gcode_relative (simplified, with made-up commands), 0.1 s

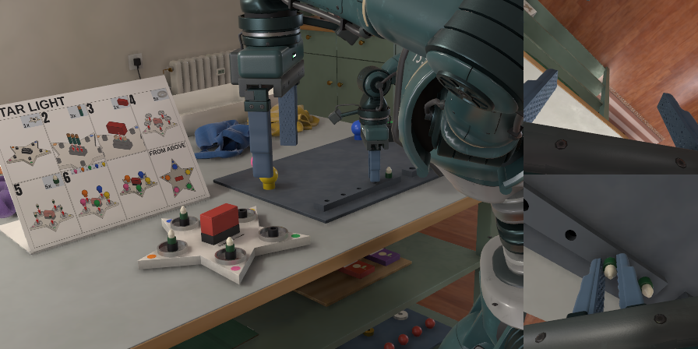R 247 -442 42, 0 0 -100, 25 -97 0, 15. L 269 318 329, 0 0 -100, 0 100 0, 110. Base. Camera 71 1070 562, 26 -91 -32, -96 -26 -5

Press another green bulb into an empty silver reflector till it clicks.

T1 G91 G1 X2.7 Y5.3 Z18.8 A0.0 B0.0 C0.0 S0.0
